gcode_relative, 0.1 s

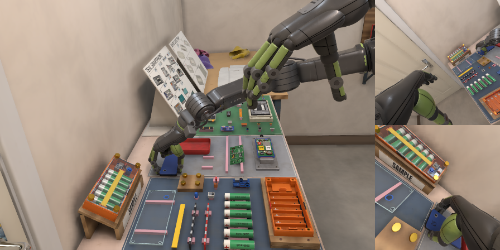R 699 -80 857, 1 0 -100, 100 1 1, 47, tips 15 16 125, 24 77 126, 7 77 126, -10 43 56, -22 42 51. L 419 275 1214, 0 0 -100, -100 0 0, 96, tips 15 12 123, 21 -106 124, 4 -106 125, -13 -107 122, -28 -104 102. Base. Camera 507 700 1368, 14 -90 -42, -99 -12 -7

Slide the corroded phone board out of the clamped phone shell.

T1 G91 G1 X-0.2 Y-0.7 Z0.3 A0.0 B0.0 C0.0 S51.7
T1 M100 (thumb) -0.1 -1.8 0.2
T1 M100 (index) 0.1 2.3 0.1
T1 M100 (middle) -0.2 2.2 0.2
